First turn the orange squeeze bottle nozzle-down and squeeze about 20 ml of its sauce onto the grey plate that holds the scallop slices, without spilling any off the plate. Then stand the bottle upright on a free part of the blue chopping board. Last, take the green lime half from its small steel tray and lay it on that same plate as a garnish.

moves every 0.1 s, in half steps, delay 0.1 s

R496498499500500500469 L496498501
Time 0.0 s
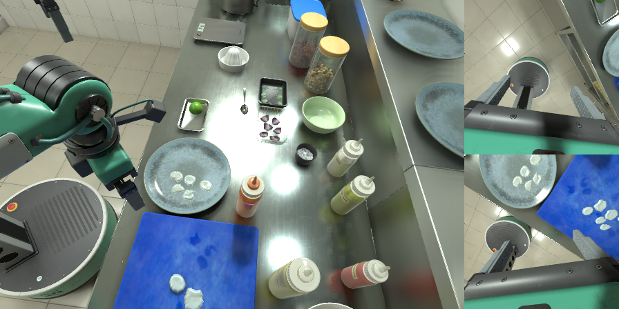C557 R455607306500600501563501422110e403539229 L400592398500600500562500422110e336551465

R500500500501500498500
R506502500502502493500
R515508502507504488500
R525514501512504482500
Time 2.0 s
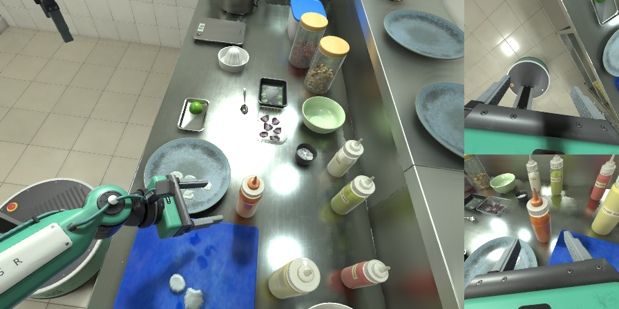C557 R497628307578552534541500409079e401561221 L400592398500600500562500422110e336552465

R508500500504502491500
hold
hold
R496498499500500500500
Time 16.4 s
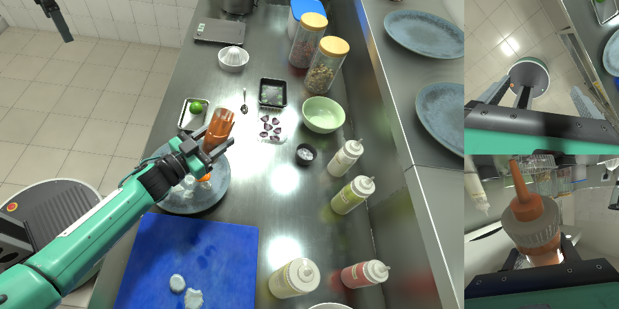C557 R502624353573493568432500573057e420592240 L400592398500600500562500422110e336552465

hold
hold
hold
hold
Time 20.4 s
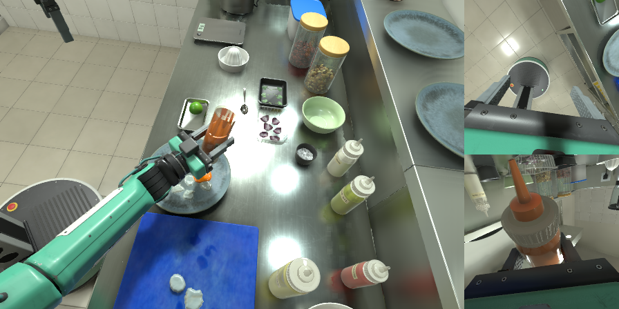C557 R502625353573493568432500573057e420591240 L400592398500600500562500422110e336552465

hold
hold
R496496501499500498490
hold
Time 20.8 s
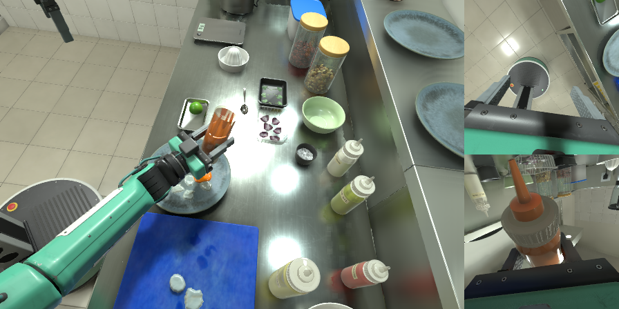C557 R502625353573493568432500573057e420591240 L400592398500600500562500422110e336552465

hold
hold
hold
hold
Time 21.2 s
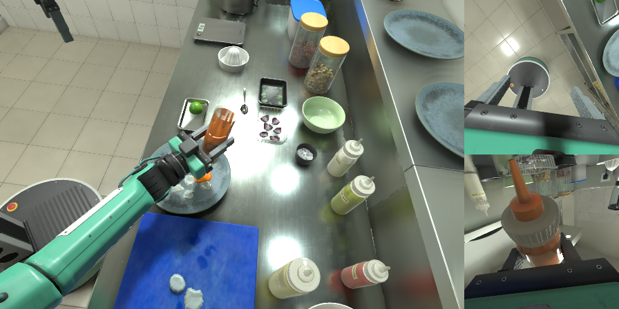C557 R502625353573493568432500573057e420591240 L400592398500600500562500422110e336552465

hold
hold
hold
hold
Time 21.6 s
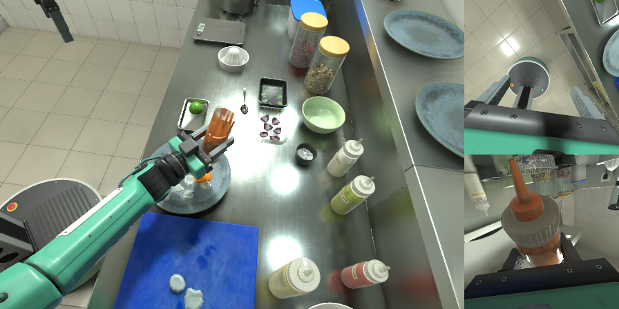C557 R502625353573493568432500573057e420591240 L400592398500600500562500422110e336552465

hold
R498494501500500500507
hold
hold
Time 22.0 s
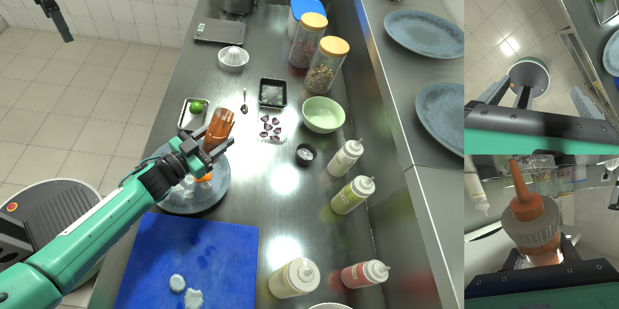C557 R502624353573493568432500573057e420591240 L400592398500600500562500422110e336552465

R496496499
hold
hold
hold
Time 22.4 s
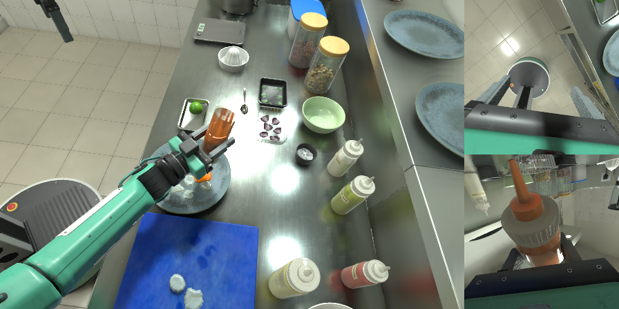C557 R502624353573493568432500573057e420591240 L400592398500600500562500422110e336552465

R497496497504500507500
R496496493510500514500
R496494485519500524500
R495492476528502534500
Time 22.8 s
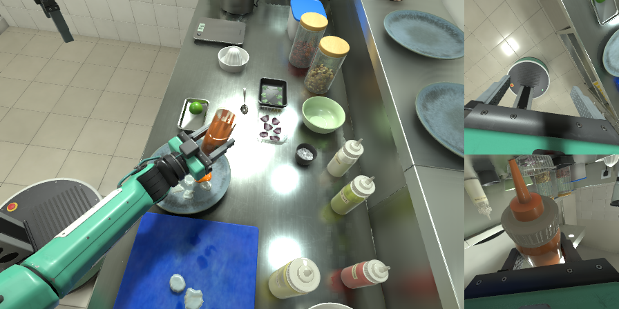C557 R502624352574495567432491573057e420590239 L400592398500600500562500422110e336552465

R496492464535504544500
R496494455544506552500
R494494448552510560500
R493496440556512565500
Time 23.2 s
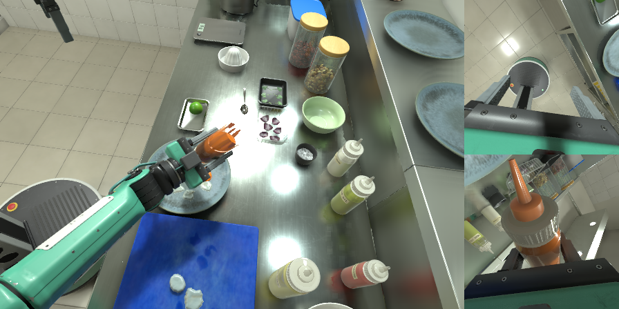C557 R502624343576502564446448566057e416586234 L400592398500600500562500422110e336552465

R492498429563516569500
R493500423568520572500
R494504419573524573500
R492508415575528574500
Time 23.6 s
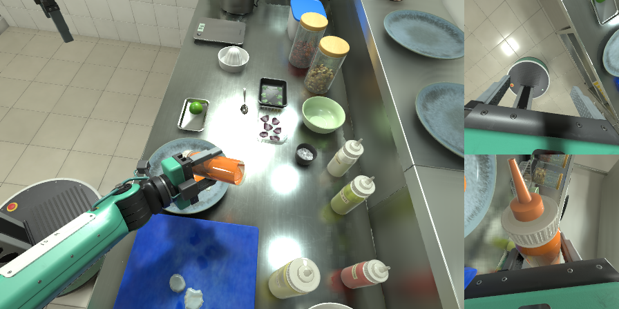C557 R501625328580514558492406533057e410577227 L400592398500600500562500422110e336552465

R492512413577532574500
R492514415576536570500
R494518419575538566500
R491520426574540562500e472484481
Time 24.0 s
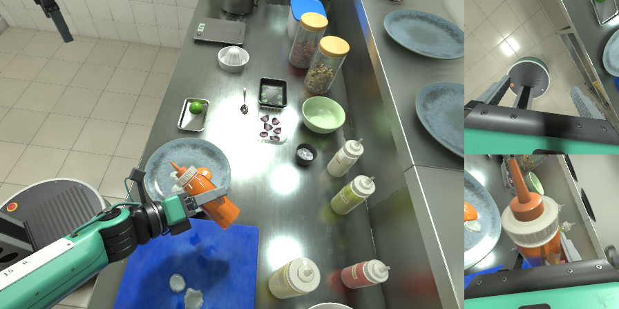C557 R500628309582528550545414474057e402567221 L400592398500600500562500422110e336552465

R493524431570542557500 L496498501
R493526440564542550500
R493528452556538544500
R493526462550536538500
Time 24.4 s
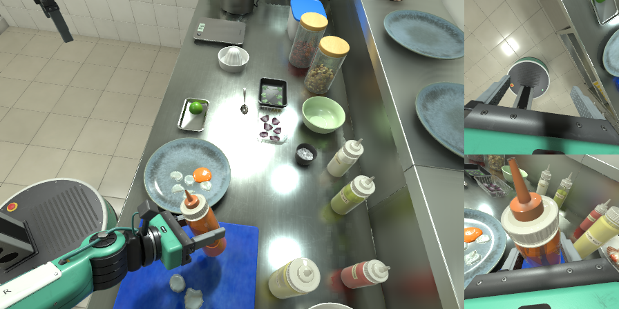C557 R499635296582539542556463426057e396564217 L400592398500600500562500422110e336551465

R494526473539530528500
R495524481531524520500
R497520488520518513500
R496516493510512507500
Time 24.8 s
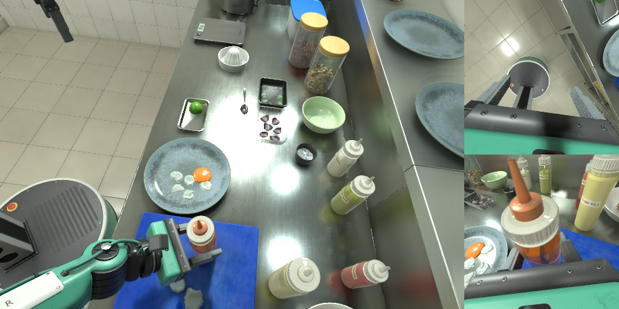C557 R498641290582544537543496410057e395564217 L400592398500600500562500422110e336551465

R497510497
R496506499500502500500
hold
R496498499500500500500
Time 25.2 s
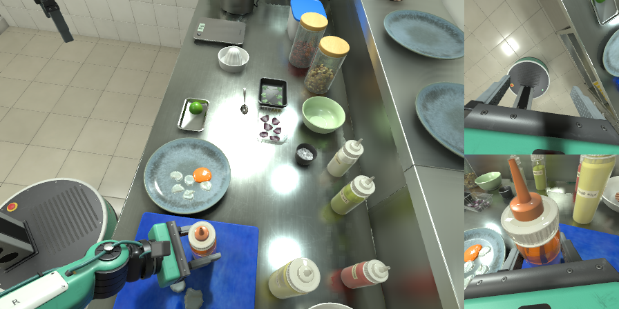C557 R498643289582545535539500408057e396565217 L400592398500600500562500422110e336551465

hold
hold
R498500501500500500522
hold
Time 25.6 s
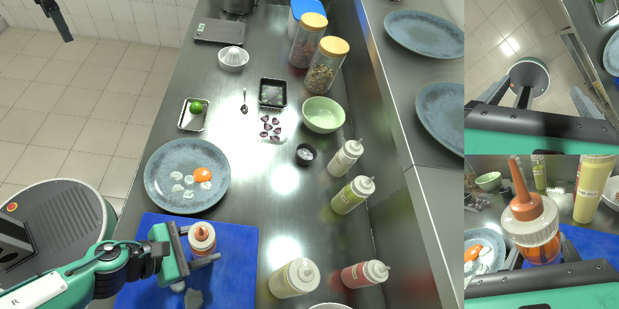C557 R498643289582545535539500408057e396565217 L400592398500600500562500422110e336551465

hold
hold
R491494498
R480490495
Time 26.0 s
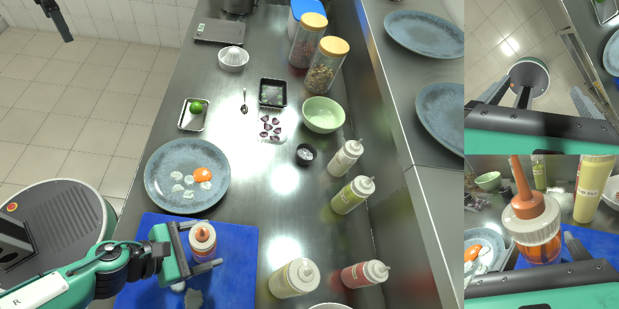C557 R498644289582545535539500408079e397566217 L400592398500600500562500422110e336551465

R465482487
R446474478
R432464473
R427456477501502502500
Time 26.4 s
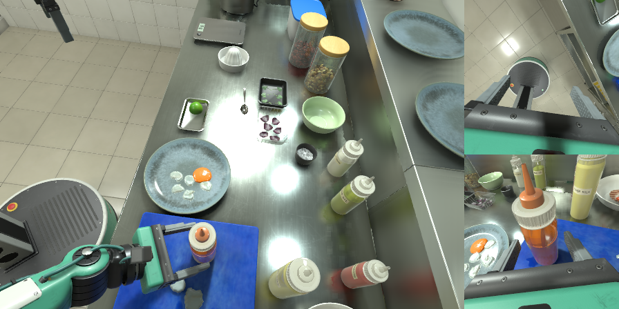C557 R490640286582545535539500408079e391562214 L400592398500600500562500422110e336551465

R437458497499506504474
R455468523500510508500
R474482555502514514500
R490498582504520520500
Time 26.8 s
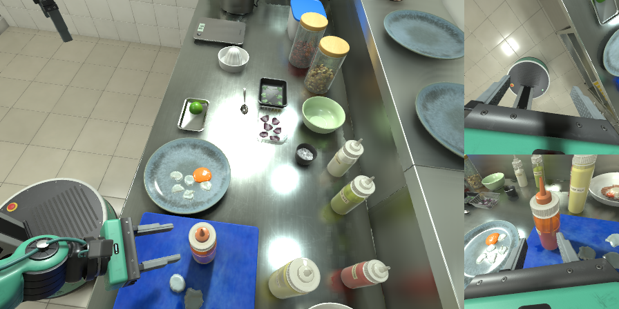C557 R478632287582549530533502406053e383552212 L400592398500600500562500422110e336551465

R497508599504526522500
R497512601502526522500
R495512601503526524500
R494512604505526524500
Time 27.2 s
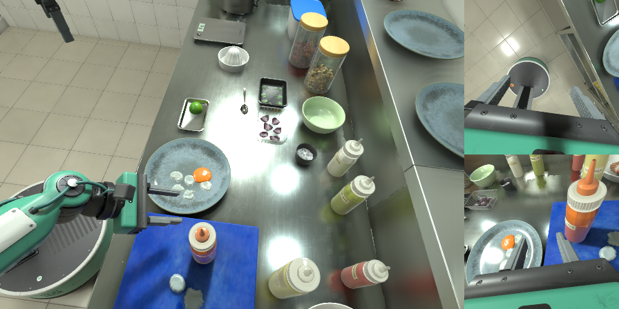C557 R478634308577562517515508402053e398560219 L400592398500600500562500422110e336551465

R495512605503526524500
R496510603502526522500
R494510604502528522500
R494510604502528522500
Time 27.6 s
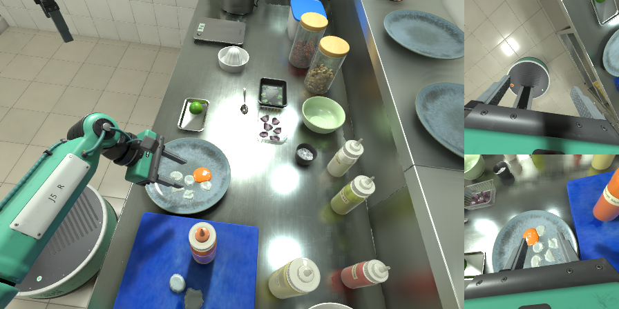C557 R477637330566575505494511401053e416585234 L400592398500600500562500422110e336551465

R493510606503526524500 L496498499
R493508608503526524500e555562634
R493508608502526522500
R494508604504526522500
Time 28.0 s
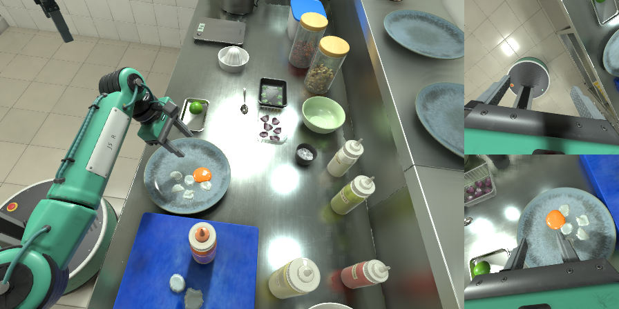C557 R477639350553585496475511404053e430603261 L400592398500600500562500422110e336551465

R492510604504526522500
R493508606502526522500
R492508604502526522500
R492510602504524520500
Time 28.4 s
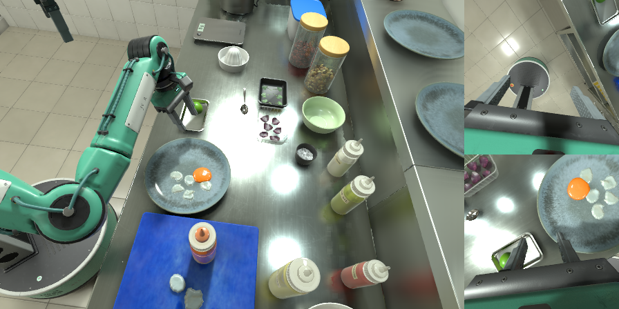C557 R476642373536592488455506411053e436610290 L400592398500600500562500422110e336551465

R494514595502520516500e495500616
R494520589501516512500e492494604
R497526576502510508500
R498528559
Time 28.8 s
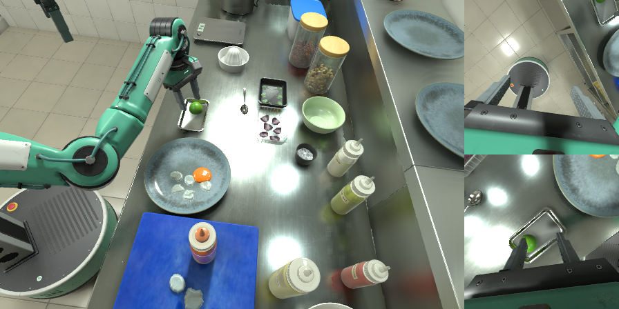C557 R475646396520597485441499420053e435611315 L400592398500600500562500422110e336551465

R499522542
R497514528502500499500
R498508515
R497502505
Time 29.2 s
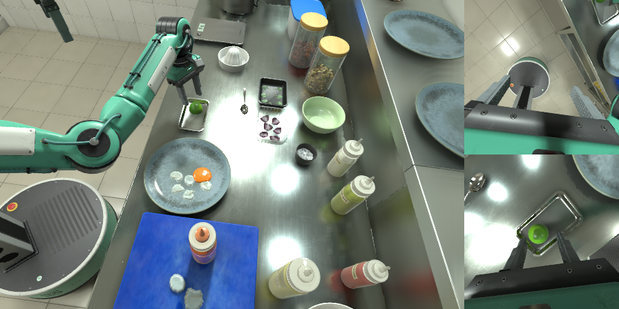C557 R476651405519597485440500420053e433611325 L400592398500600500562500422110e336551465

hold
hold
R500504500
R504510501
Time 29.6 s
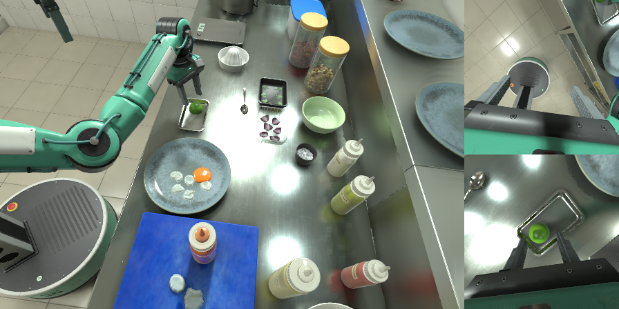C557 R476651405519597486440500420053e433612326 L400592398500600500562500422110e336551465

R508522500
R508532500499500498500
R506536498
R502530499
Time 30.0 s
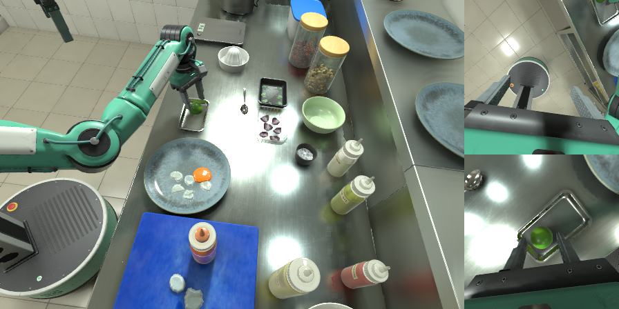C557 R478657405520597485440500420053e432613327 L400592398500600500562500422110e336551465

R499520498
R498508501
hold
R496498501
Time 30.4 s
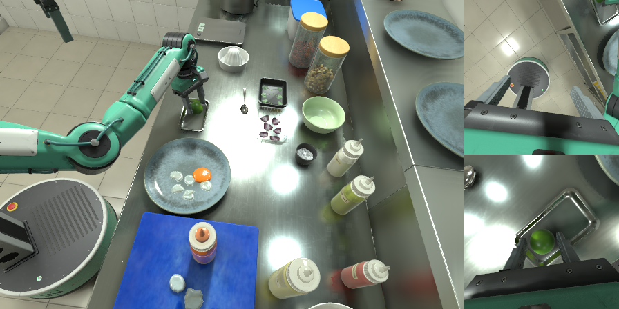C557 R478661405520597485440500420053e431615327 L400592398500600500562500422110e336551465

R496498499500500500497
hold
hold
R498496501500500500497
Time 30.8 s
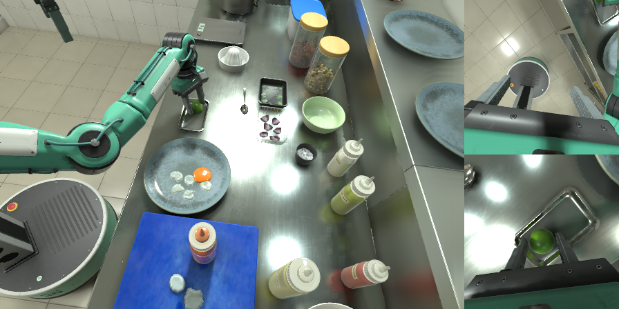C557 R478661405520597485440500420050e431615327 L400592398500600500562500422110e336551465

hold
R498496501500500500497
R498498499
R498498499500500500497
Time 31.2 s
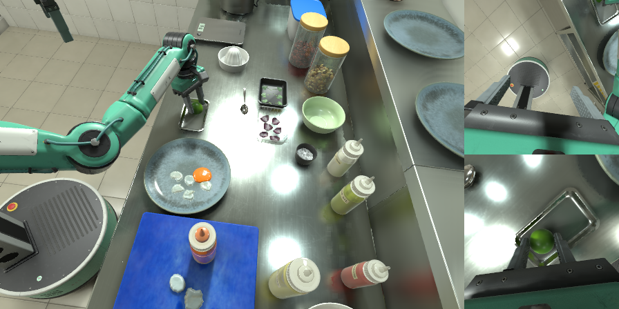C557 R478661405519597485440500420045e431615327 L400592398500600500562500422110e336551465

hold
R496498499500500500497
R496498499499500498497
R498498501499500498497
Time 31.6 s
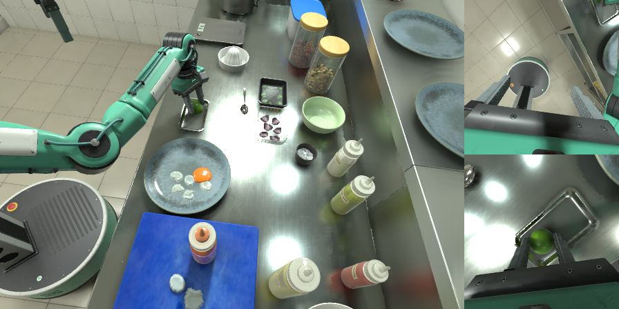C557 R478661405519597486440500420043e431615327 L400592398500600500562500422110e336551465

R498496501500500500497
R496486501500500500497
R496474499500500500497
R498456499500500500497
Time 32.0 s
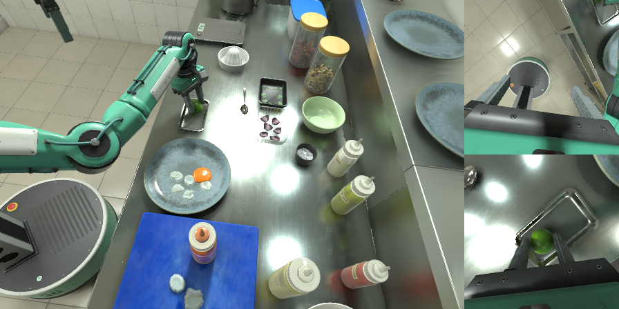C557 R478660405520597485440500420042e431615327 L400592398500600500562500422110e336551465

R498446501e508472508
R496452501500500500497
R496466501
R496484499
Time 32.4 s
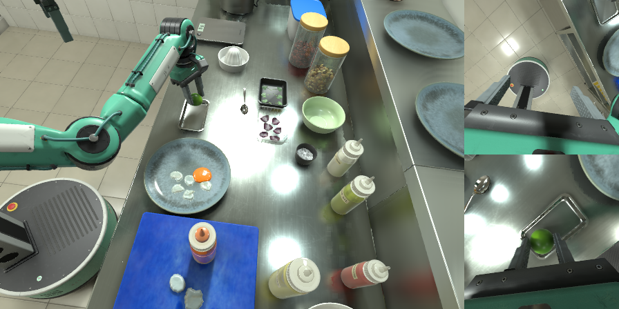C557 R478650405520597485440500420042e433610327 L400592398500600500562500422110e336551465

R498492501
R498496501500500500497
hold
R497498497
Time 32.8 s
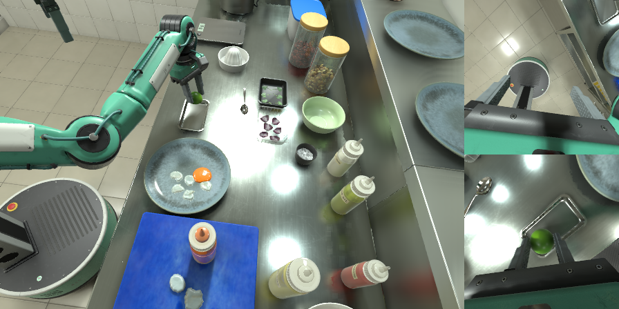C557 R478649405519597485440500420042e433610327 L400592398500600500562500422110e336551465

R495498491500496500500
R495498481500492500500
R493498462500484500500
R493498446500476500500
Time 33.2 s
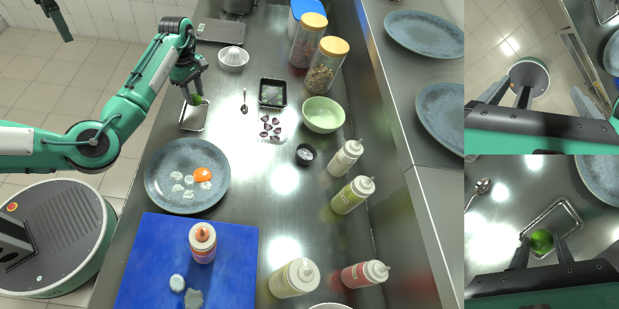C557 R478649403520597486442500418042e433610324 L400592398500600500562500422110e336551465

R493496431500470500500
R491496424500466500500
R490498420500464500500
R490498420501464502500
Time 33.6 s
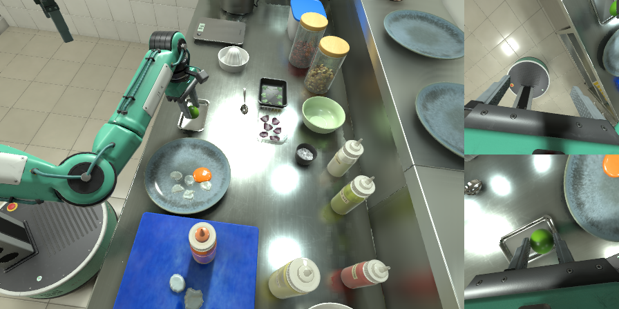C557 R477649387523597491464500407042e435612307 L400592398500600500562500422110e336551465

R490496422501466502500e500488406
R490496422498466501500
R490498422498466501500
R490500422500466500500
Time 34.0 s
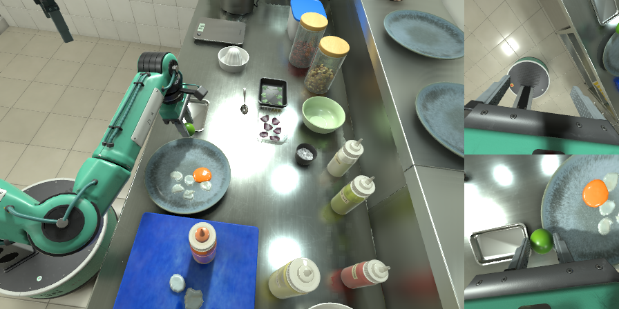C557 R475649372524597497487500401042e435611285 L400592398500600500562500422110e336552465

R489506424500470500500
R489512432501476502500
R493518446501484502500
R492526459500490500500
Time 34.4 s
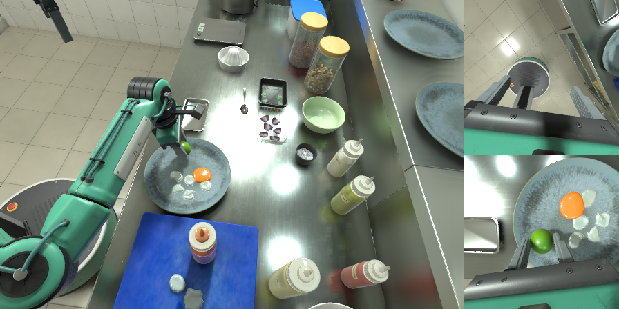C557 R473652355524597503511500401042e431607266 L400592398500600500562500422110e336552465

R494526473
R496522485
R496514495498500501500
R498506499
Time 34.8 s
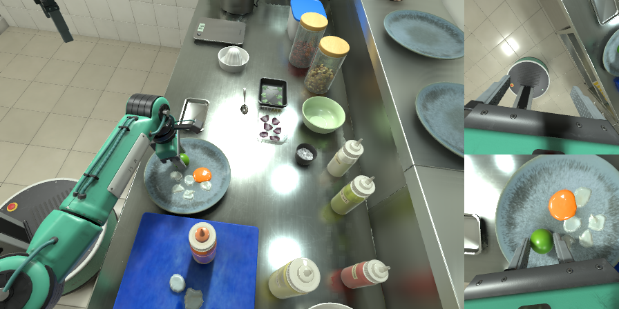C557 R473658349524597504514500401042e428606259 L400592398500600500562500422110e336552465

hold
hold
hold
R498496501500500500510
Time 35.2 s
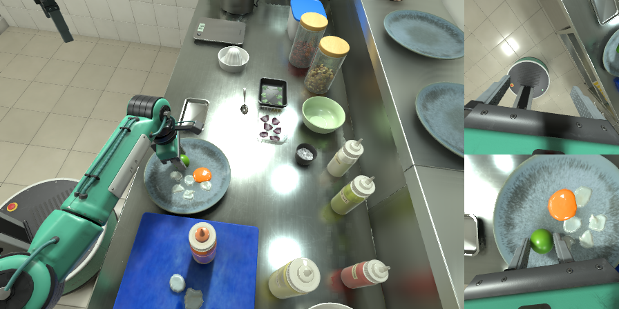C557 R473658349524597503514500401042e428606259 L400592398500600500562500422110e336552465

hold
hold
hold
R496492499
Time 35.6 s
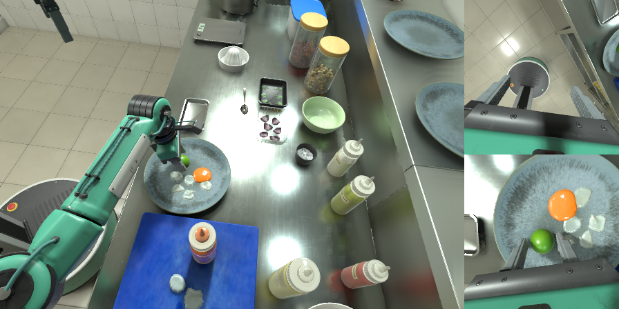C557 R473658349524597503514500401052e428606260 L400592398500600500562500422110e336552465

R494480500
R487460499502500499540
R479438498500500500540
R467424495500500500540
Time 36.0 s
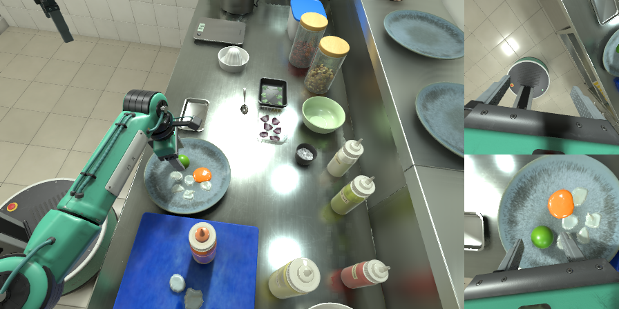C557 R471652349524597504514500401077e428605259 L400592398500600500562500422110e336552465

R457418496500500500522e506468492
R449418496e504472493
R446426494e503480495
R453440495e503484497
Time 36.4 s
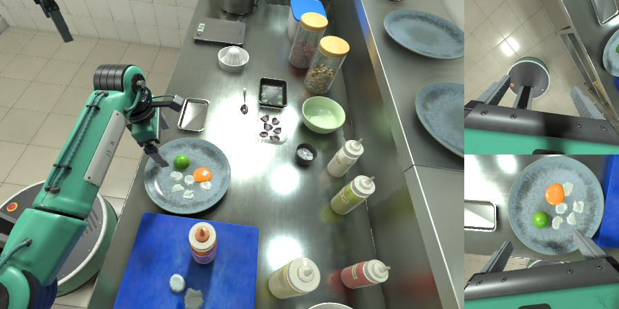C557 R462635348524597504514500401110e429599256 L400592398500600500562500422110e336551465

R468458497
R481476499
hold
hold
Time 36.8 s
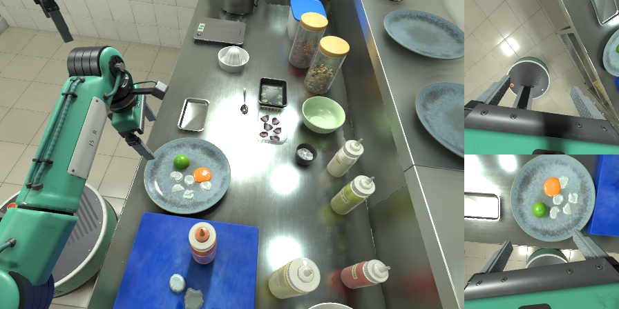C557 R457628347524597503514500401110e429596256 L400592398500600500562500422110e336552465

hold
R496498499
hold
hold
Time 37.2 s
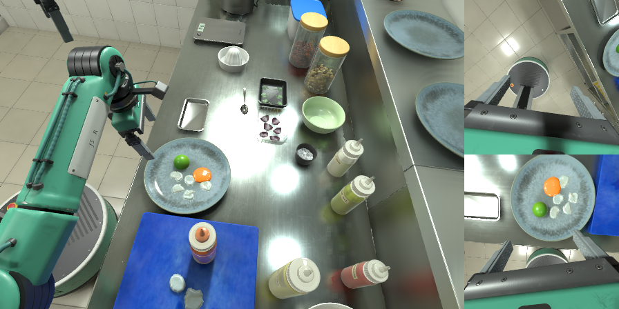C557 R457628347524597503514500401110e429596256 L400592398500600500562500422110e336551465

hold
R498498501
hold
hold
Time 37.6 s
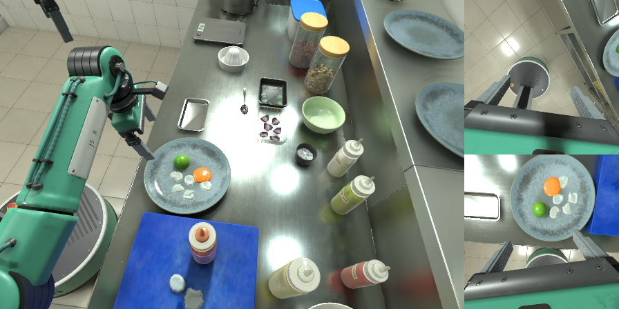C557 R457628347524597503514500401110e429596255 L400592398500600500562500422110e336551465

hold
hold
hold
hold
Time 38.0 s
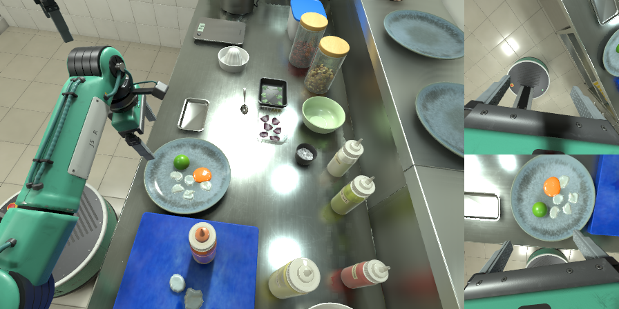C557 R457628347524597503514500401110e429596256 L400592398500600500562500422110e336551465

hold
hold
hold
hold
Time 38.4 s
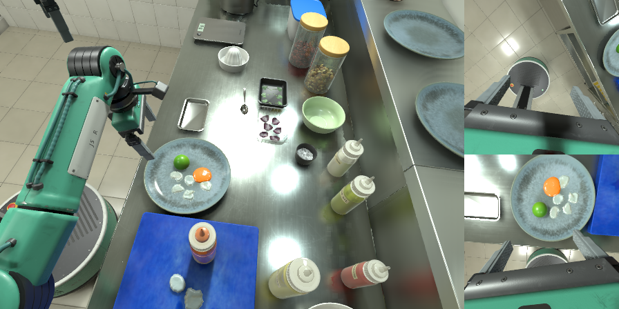C557 R457628347524597503514500401110e429596256 L400592398500600500562500422110e336551465

done
